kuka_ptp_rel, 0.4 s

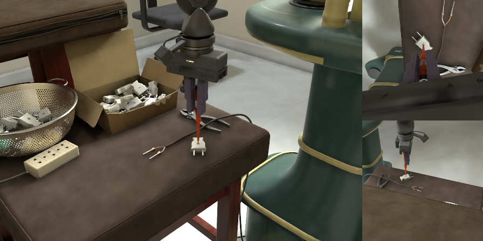R joints -100 43 -16 124 39 17 125, 79 403 109, 0 1 -100, 96 27 0, 14. Torso joints 512. Camera -411 885 464, 65 -58 -49, -68 -74 -2

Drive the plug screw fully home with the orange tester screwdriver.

PTP_REL {A1 -0.31, A2 -0.63, A3 -0.29, A4 0.21, A5 -0.92, A6 0.40, A7 -0.56}
GRIP(4.7)
